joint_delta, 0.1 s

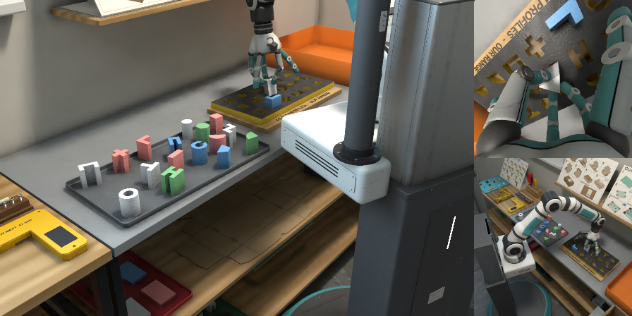R joints 2 37 90 -2 62 -22, 609 -27 865, -17 -3 -98, 92 36 -17, 24, tips 0 -19 146, 106 -35 135, 12 16 146, -12 16 147, -105 -34 135. Torso joints 604. Base. Camera -677 764 1410, 78 -41 -48, -47 -88 -2

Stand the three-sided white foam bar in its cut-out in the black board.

R501485529500461500496t500501500i500500500m499499499r502499500l499499499 B500500500
